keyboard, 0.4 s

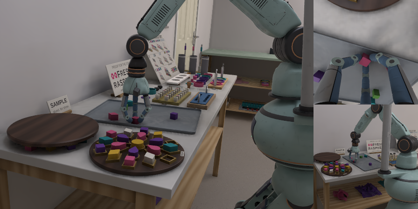R -59 339 1012, 1 100 0, -91 1 42, 23, tips 0 -20 147, 17 9 147, -17 9 147. Base. Camera 365, 1 27 96, 100 -5 0

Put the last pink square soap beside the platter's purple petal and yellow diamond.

> r18 s1 x15
